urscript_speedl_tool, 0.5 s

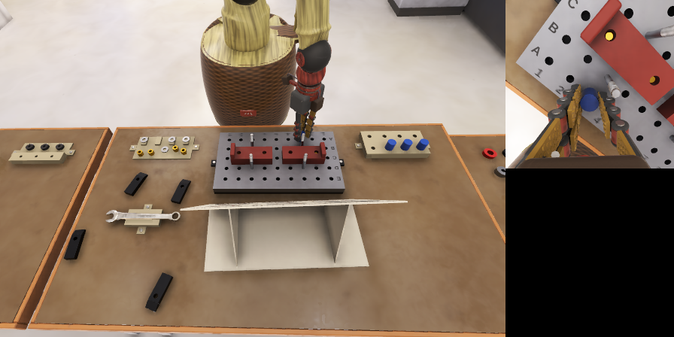R 135 647 609, 0 100 1, -72 1 -69, 24. Base. Camera 709, -3 81 59, 100 4 0

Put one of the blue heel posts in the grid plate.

speedl(in_tool([0.000, 0.000, 0.000, 0.00, 0.00, 0.00]), a=5)
rq_move(187)
set_base([0.000, 0.000, 0.000])
